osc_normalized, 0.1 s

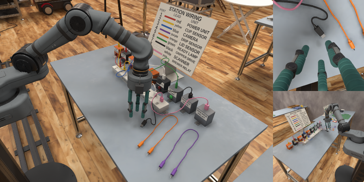R 535 -283 79, -11 -7 -99, 40 -92 1, 46. Base. Camera 180 -791 694, 45 65 -62, 82 -57 0

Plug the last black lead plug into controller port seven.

[0.052, -0.012, -0.037, 0.000, 0.000, -0.066, 0.45, 0.000, 0.000, 0.000]
